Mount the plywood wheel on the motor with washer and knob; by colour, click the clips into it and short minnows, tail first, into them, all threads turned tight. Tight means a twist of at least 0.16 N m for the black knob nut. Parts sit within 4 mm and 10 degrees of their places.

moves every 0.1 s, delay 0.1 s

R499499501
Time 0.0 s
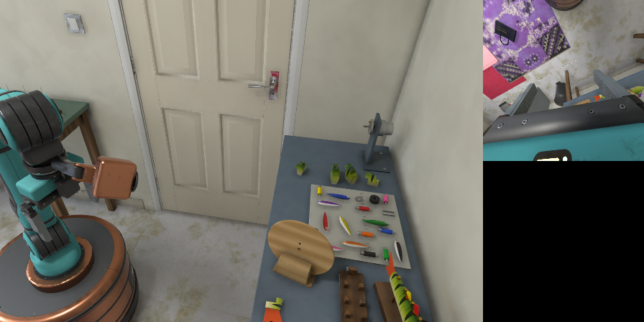C538 R414624368500600500547500588110

B502501501
B508502503
B517504505
B526505507
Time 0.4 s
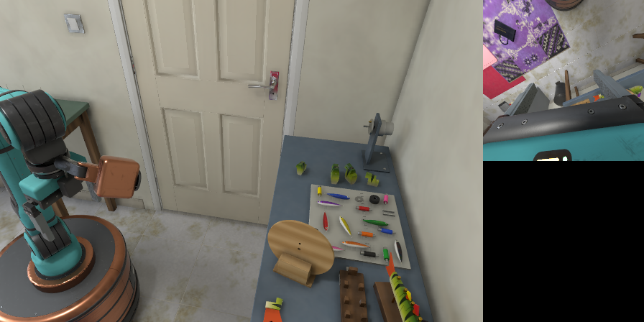C538 R416624368500600500546500589110

B534507510
B541510512
B547512514
B553513516
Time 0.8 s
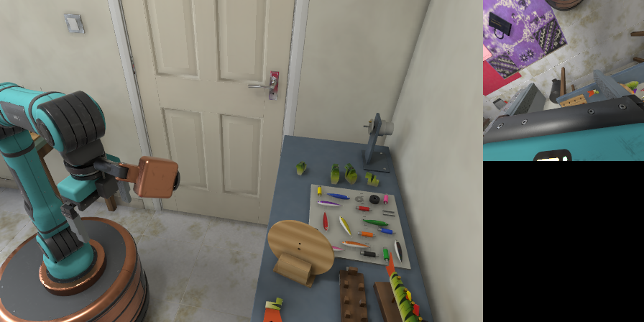C538 R435624368500600500543500590110

B558514518
B563515519
B566516520
B568516521
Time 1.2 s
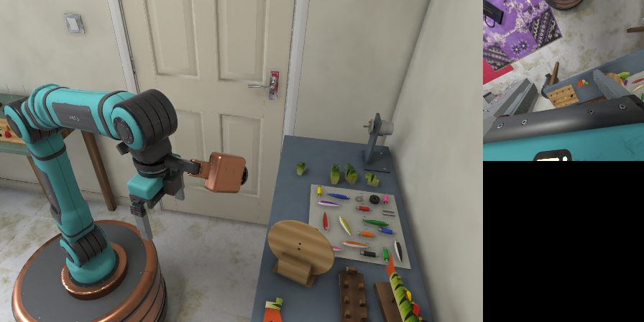C538 R466624370500600500539500592110

B570517522
B570516522
B569517521
B566516520
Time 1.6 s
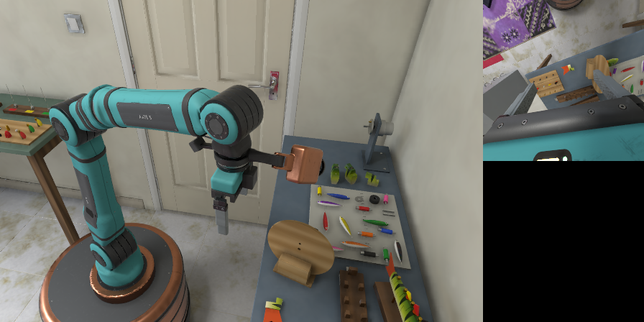C538 R502624373500600500532500595110

B563516519
B560514519
B555513517
B549512515
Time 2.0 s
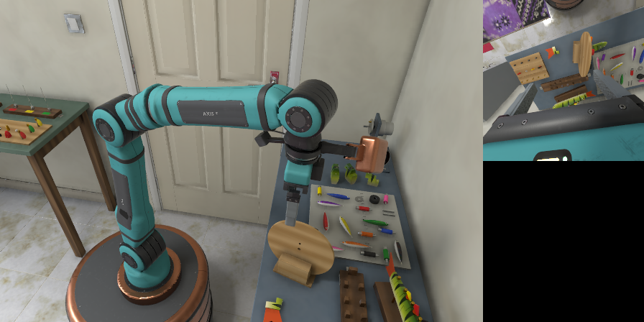C538 R535624379500600500527500596110

B543510513
B536508511
B528506509
B520505506
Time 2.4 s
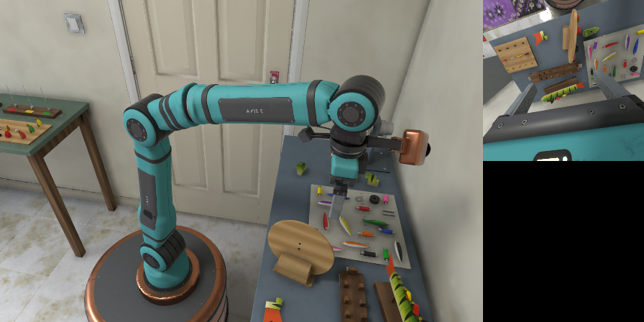C538 R555624384500600500523500597110

B511503503
hold
hold
hold
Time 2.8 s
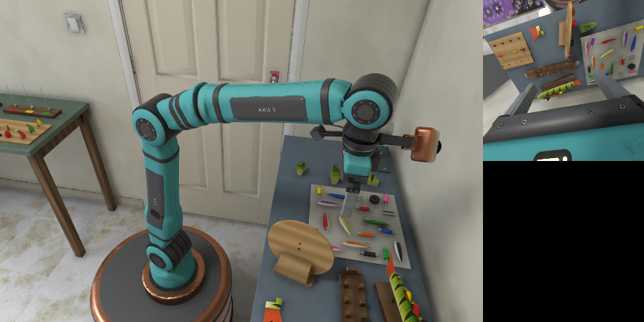C538 R560624385500600500523500597110

hold
R497504504500502500460
R492511509500504500460
R485523517499508501460
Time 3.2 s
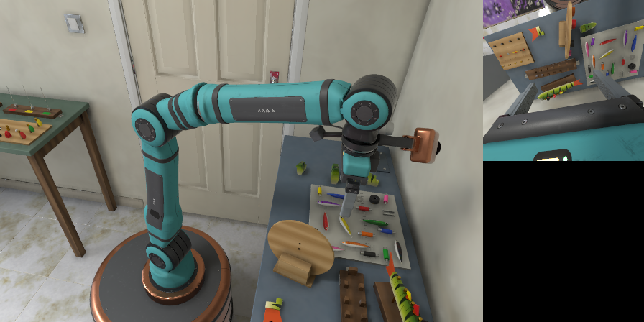C538 R560625385500600500524500597098

R479535524499511501473
R474546531498514501500
R470552534498515501500
R472555531498514500500
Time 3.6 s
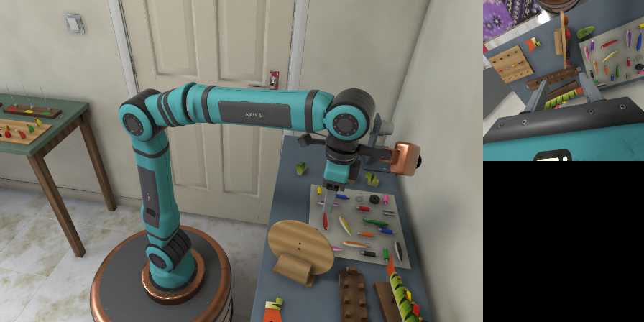C538 R553637393499600499536502593060

R477554525499511500500
R485545516499508500500
R491534509
R496520505
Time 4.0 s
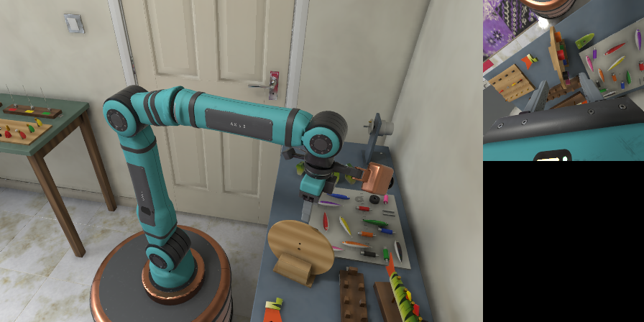C538 R546654400498600498547503588060

R498509502
hold
hold
hold
hold
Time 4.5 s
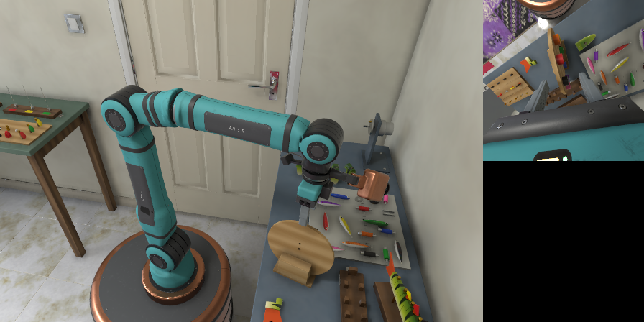C538 R546658401498600497548503588060

hold
R498498501
R498497501
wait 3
R497508497500500499486
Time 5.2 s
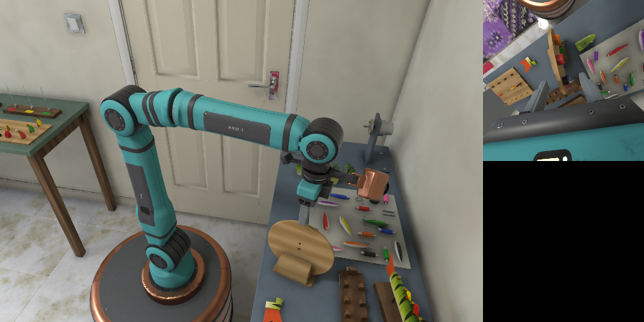C538 R545657401498600497548503588060

R494517493
R494528492
R494533493
R497530496
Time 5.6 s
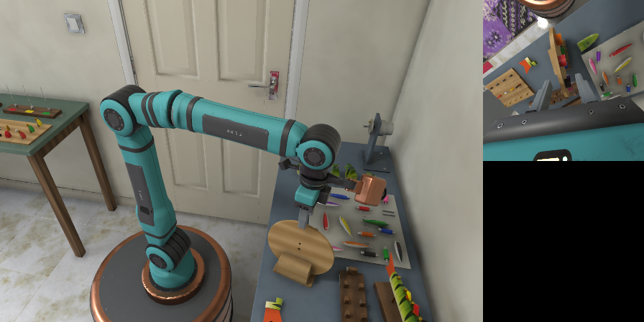C538 R544662400499600498548503588046

R498523498
R498513500
hold
hold
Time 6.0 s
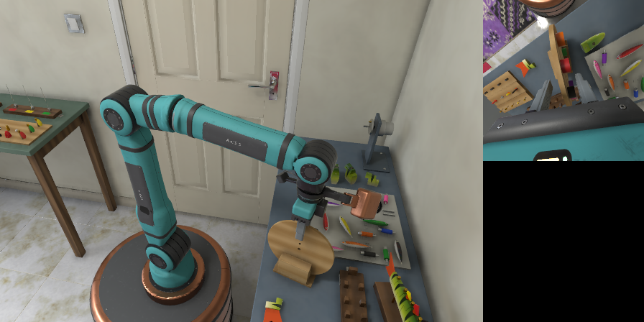C538 R544671398499600498548503588046

R499500501
hold
hold
hold
R499499500500500500460
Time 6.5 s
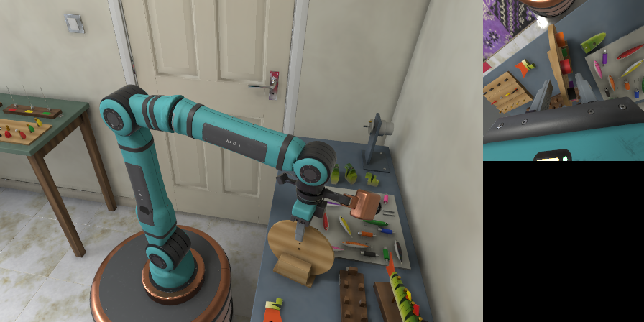C538 R544671398499600497548503588046

R499499500500500500460
R499499500500500500467
hold
hold
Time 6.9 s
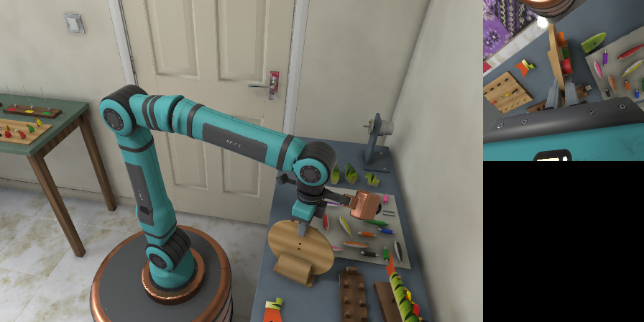C538 R544671398499600497548503588008

hold
R499493501
R499485501
R500471501
R500459502
R500452504
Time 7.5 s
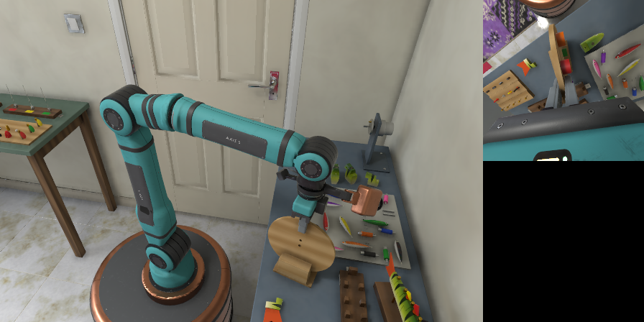C538 R544666398499600497548503588008

R499450508499499499500
R499451519498496496500
R499451533497493494500
R501451551497488492500
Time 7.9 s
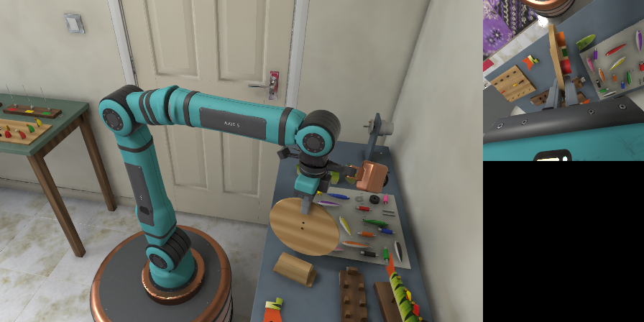C538 R544650402501600496546503589008

R506453565497482492500
R515463575498476493500
R525475581499471496500
R534488583500468499500
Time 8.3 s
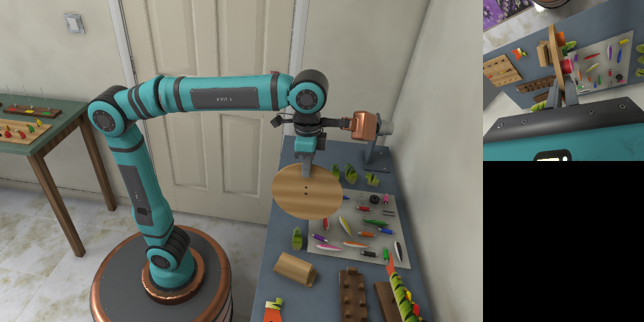C538 R547636423510599493527504596008

R539496584500467502500
R542501584500467503500
R542502584500467503500
R543503584500468503500
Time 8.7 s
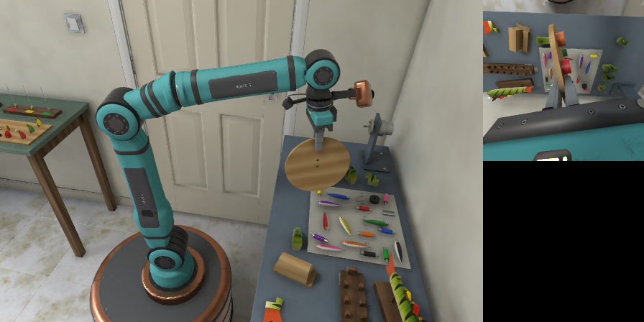C538 R560635450510599496490505599008

R542503583500469503500
R543503583500470502500
R543503583500471502500
R543503583500472501500
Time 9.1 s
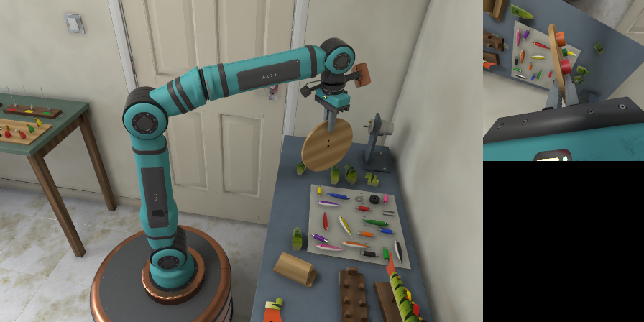C538 R574636477508600498456505590008

R543504583500473501500
R543504583500474500500
R544505583500474500500
R546510580500472500500
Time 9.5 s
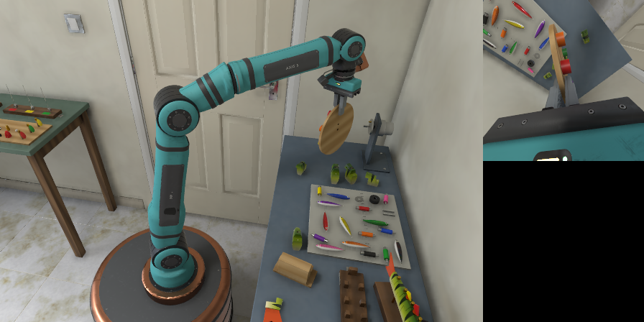C538 R588637504507600500431505572008

R549519575500471501500
R553531566499469503500
R555541555498468505500
R553541540498472505500
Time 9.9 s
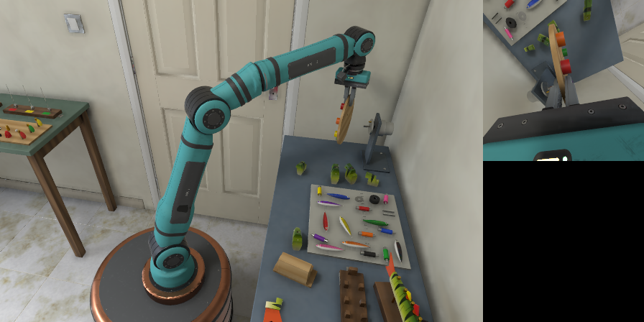C538 R604644529506600501411505545008

R548535526499477505500
R538521513499486503500
R528511504500492501500
R516503500
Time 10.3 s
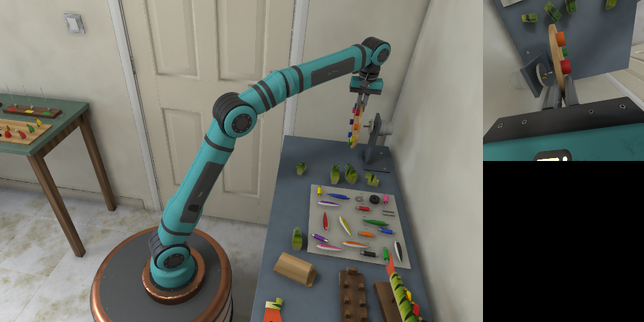C538 R620655537500600500402500522008

hold
R501498499500500500500
hold
hold
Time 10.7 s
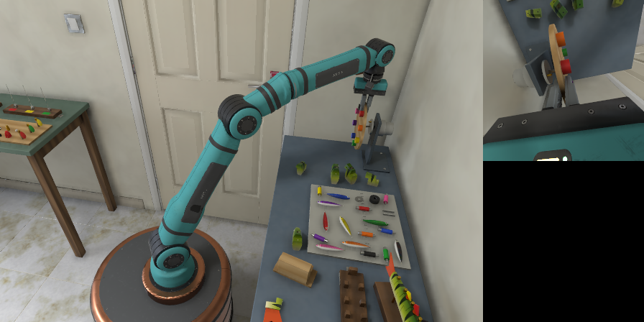C538 R623655537500600500402500520008

R499498499
hold
hold
R499497498
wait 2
R498498499
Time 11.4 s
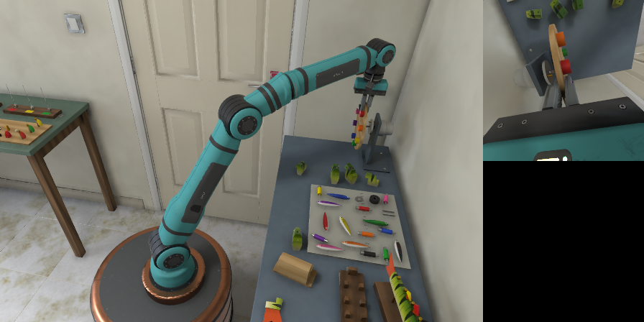C538 R623655537500600500402500520008

hold
R498498499
hold
R500498498
R502498498
R505498498
R506498498
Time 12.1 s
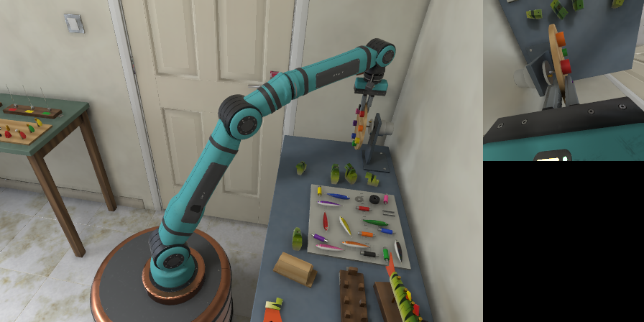C538 R623655537500600500402500520008

R506498498
R506498498
R506498497
R506498497
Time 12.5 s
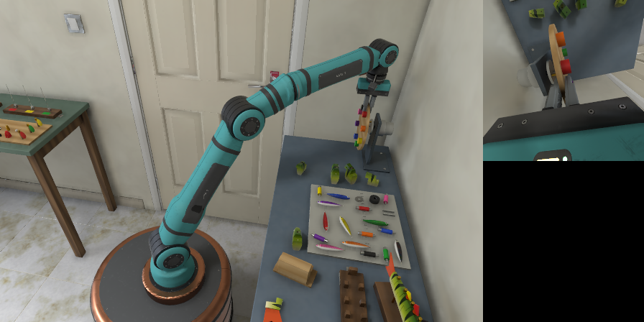C538 R626656537500600500402500520008

R506498497
R505497498
R506498498
R506498498
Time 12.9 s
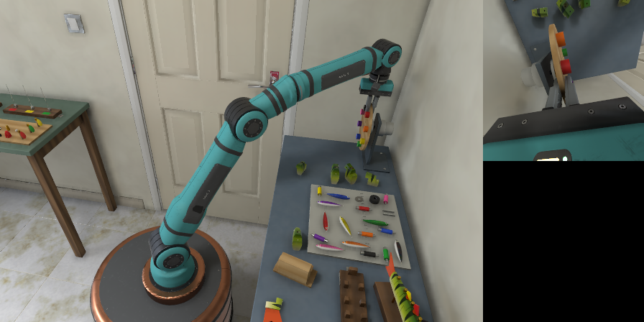C538 R628655536500600500402500520008

R506498498
R506498498
R504497498
R502498498
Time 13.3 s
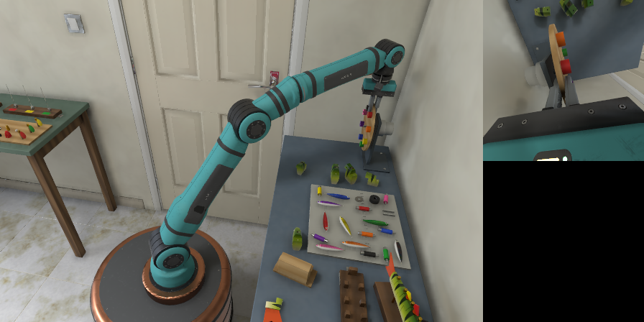C538 R630656535500600500402500520008

hold
hold
R499498499500500500538
R498498499
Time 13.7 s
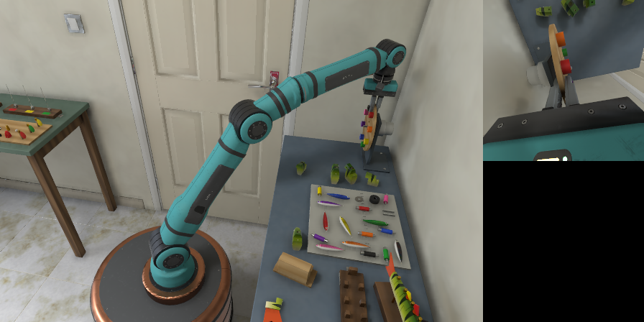C538 R631656535500600500402500520008

hold
R498498499
R499494499
R499489499
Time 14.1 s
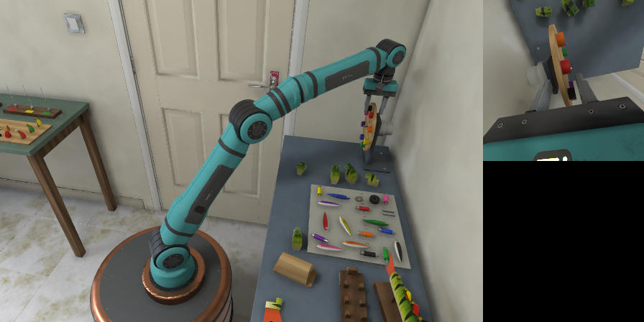C538 R631655535500600500402500520046

R499480499
R498472498
R497472494
R495478487499499502500
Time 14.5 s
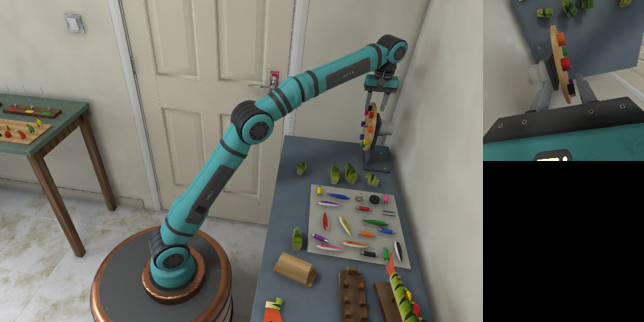C538 R631650535500600500402500520046

R490495472498499504500
R486512457498498506500
R481527441498497507500
R478535431499496507500
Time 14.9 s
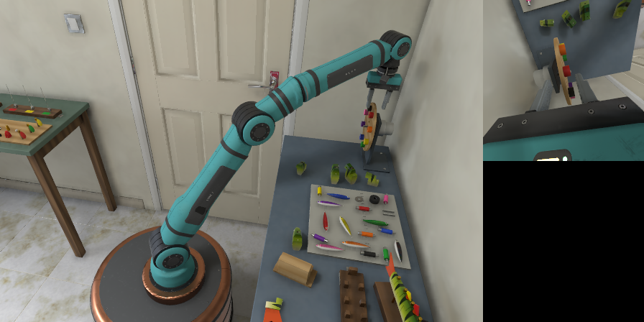C538 R629648528496600498402497519046

R477544426500493505500
R477551427501489503500
R478557431502483501500
R479562435503478498500
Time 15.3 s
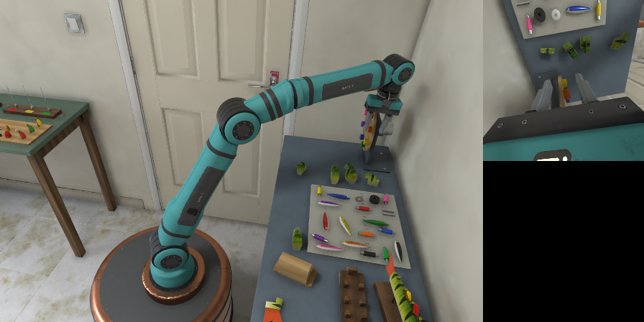C538 R623661505490599497401490512046

R481564439503474496500
R482564442503474494500
R483562447503475494500
R485559454502478494500
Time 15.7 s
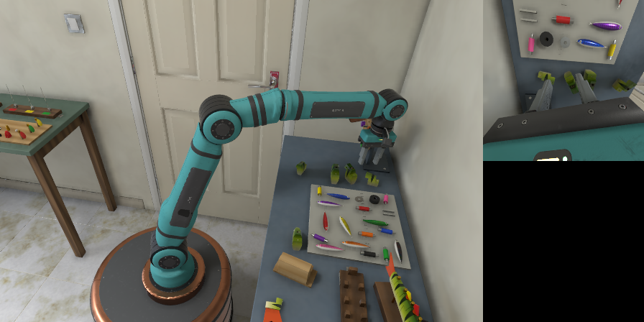C538 R617683484494600499401494484046

R489552465501484496500
R493543477500490497500
R496528488500495498500
hold
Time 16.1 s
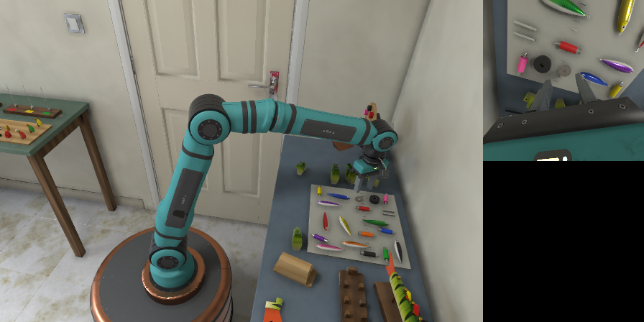C538 R613701472499600500407499464046

R498504498
R499500499500500500500
hold
hold
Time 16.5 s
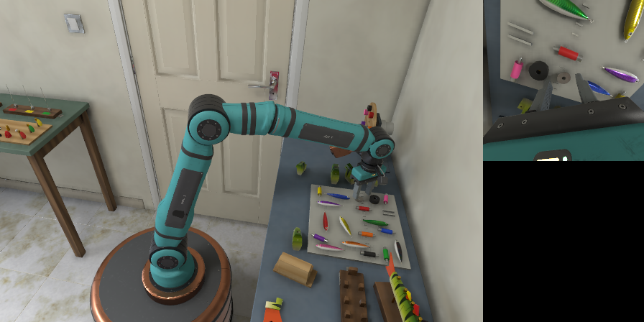C538 R612705470500600500407500462046

R499498500
hold
R499498501
hold
hold
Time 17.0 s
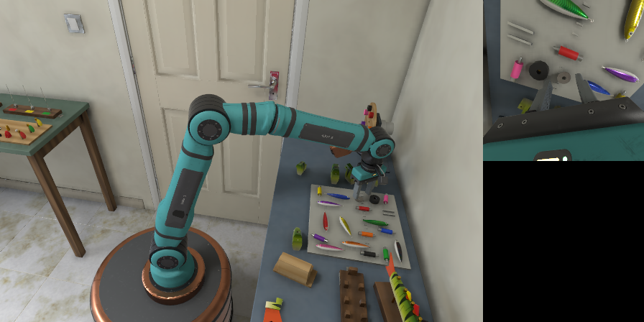C538 R613705471500600500407500462046

hold
R499504499500500500489
R499509499
R499514498
R499514499
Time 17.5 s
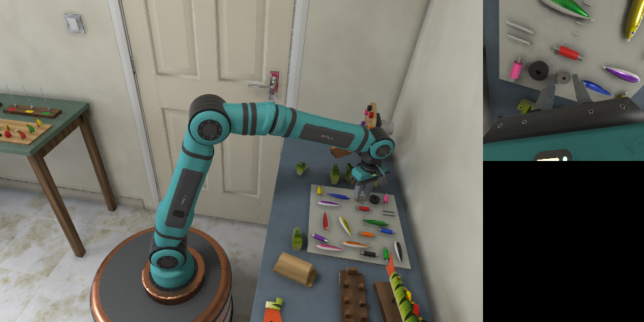C538 R613706471500600500407500462035

R498511499
R498507499
R499503499
R499501499
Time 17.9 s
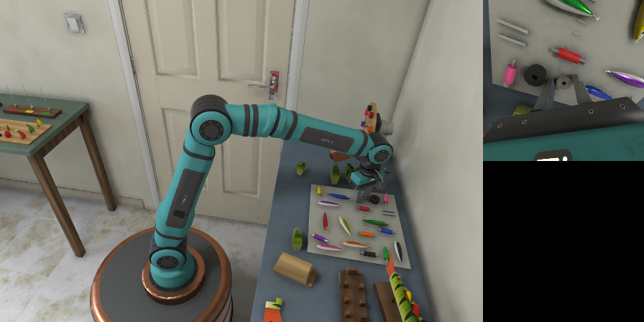C538 R612711471500600500407500462035

hold
R499499500
hold
hold
R499499499
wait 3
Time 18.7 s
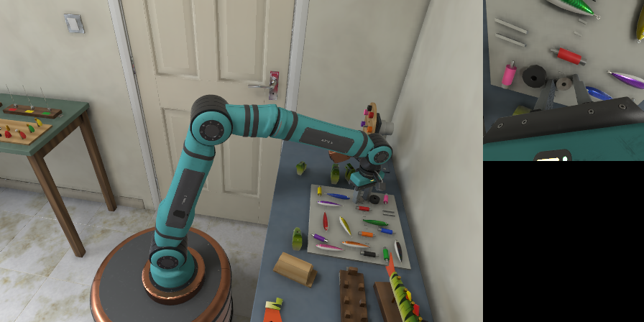C538 R612712470500600500407500462035

hold
R499500499
hold
hold
R499500499500500500491
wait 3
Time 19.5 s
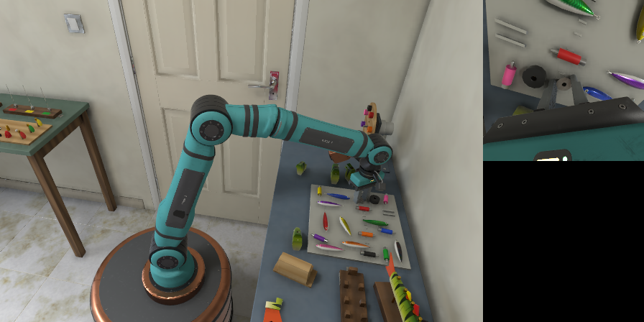C538 R612712470500600500407500462028

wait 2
R499492499
R499484500501501499500
R499472505503503494500
R500464513507507487500
R501460524513514478500
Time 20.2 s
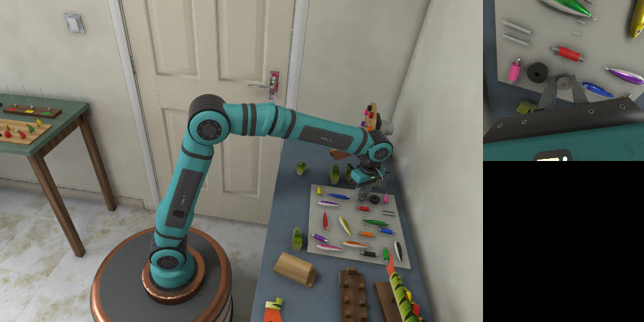C538 R613707471503600502407504464028

R503458534519520470500
R504457542525525465500
R504456548530529462500
R505459552535531463500
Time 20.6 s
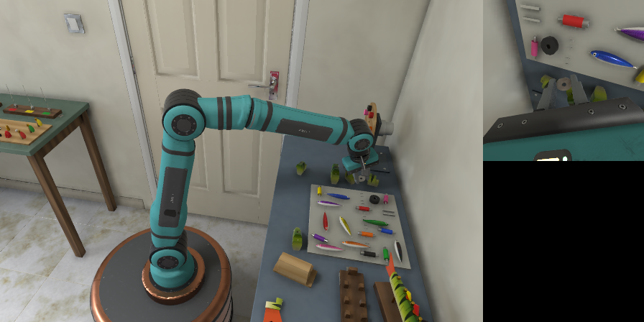C538 R614694483537591517408539490028

R505464555538533464500
R505471555541533467500
R504477555542533470500
R503481554542532472500
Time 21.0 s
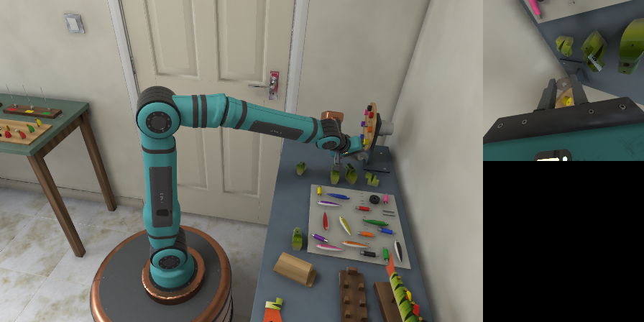C538 R616682501576558528435563543028

R502483553541531474500
R502484554541531475500
R501483556540530475500
R502485553539530475500
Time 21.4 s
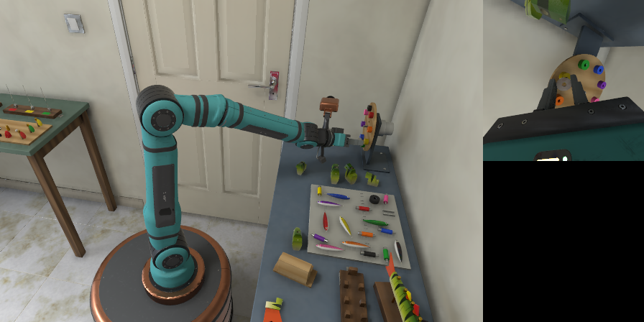C538 R618677518596522516475545586028

R502487549536528475500
R507489540529524478500
R512492529522519483500
R516494516513513489500
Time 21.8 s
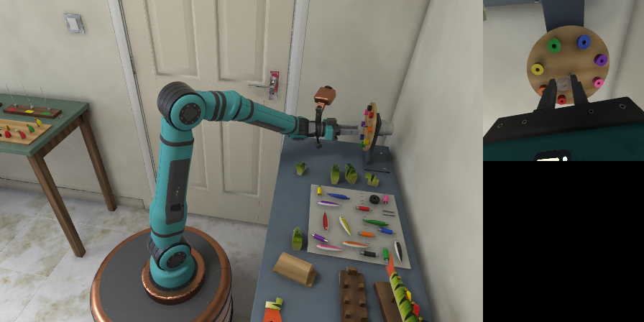C538 R620673534599496489511510599028

R515496507507507494500
R510497501
hold
R501499499
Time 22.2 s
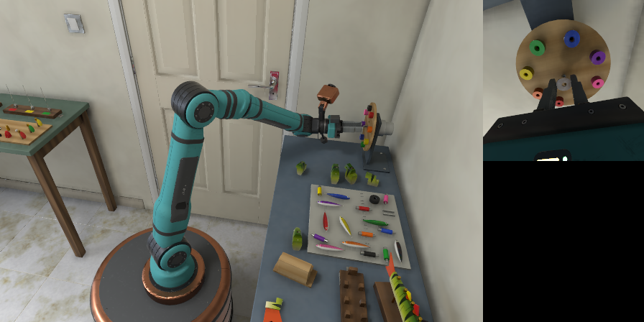C538 R624672536598490480520500598028

hold
hold
hold
R500499499
R502499499
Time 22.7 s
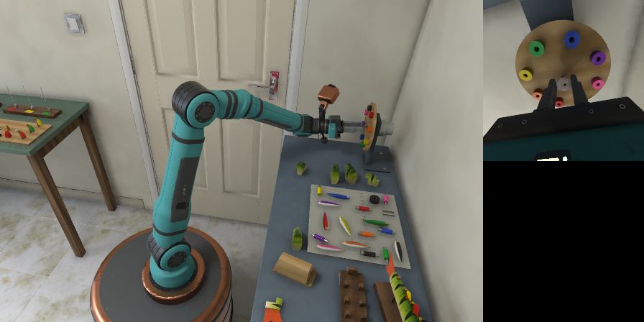C538 R625672537597490480520500598028

R504499499
R505499498
R505498498
R506498498
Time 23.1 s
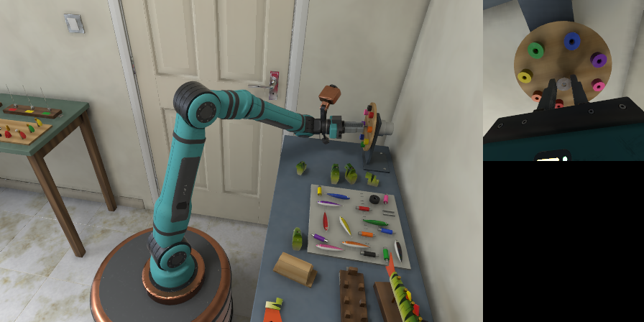C538 R626673536598490480520500598028

R506498498
R507498497
R506498497
R504498498
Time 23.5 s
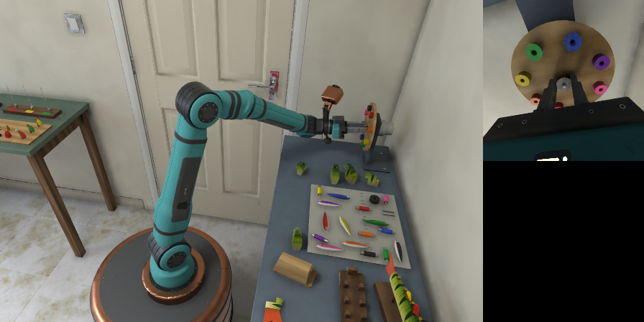C538 R629673536597490480520500598028

hold
hold
hold
R499499499500500500519
hold
